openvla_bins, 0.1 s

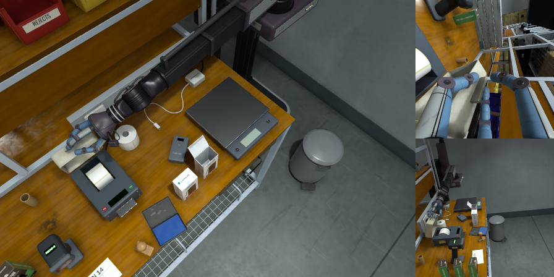R -417 24 940, -79 61 -3, -52 -70 -49, 25, tips 0 -21 147, 18 10 147, -18 11 147. Camera 1090, 1 -46 -89

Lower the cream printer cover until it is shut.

134 135 128 140 122 127 45 128 128 128 128 128 128 128 128 128
